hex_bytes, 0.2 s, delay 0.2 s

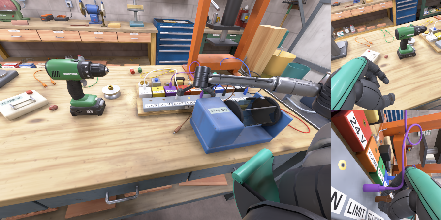R 252 341 531, 67 74 12, -2 -14 99, 1, tips 13 34 124, 16 55 126, 7 45 62, -10 43 56, -22 42 51. L -449 124 77, 46 88 11, 24 0 -97, 11, tips 15 -28 124, 15 -65 125, 6 -43 74, -10 -40 66, -21 -39 60. Base. Head -32 36. Camera 406, 4 66 75, 100 -6 0

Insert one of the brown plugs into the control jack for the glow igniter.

8127FD810800800800FFF7D77AA8327E6858841800800800800800800800800800800800800800800800E35800800800800800800800800800800800800800800800800800800800800
